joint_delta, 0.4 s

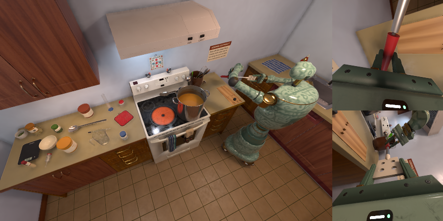R joints 45 56 -59 120 -45 8 -167, 472 -81 189, 47 88 -1, 2 0 100, 63. L joints 109 34 -103 91 -121 80 -79, 601 160 191, 43 -8 -90, -81 42 -42, 25. Torso joints 373. Base. Camera -396 1307 1234, 59 -19 -79, -34 -94 -3

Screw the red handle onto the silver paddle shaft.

R494498506500500501497490 L501495500504497502507475 B500500500
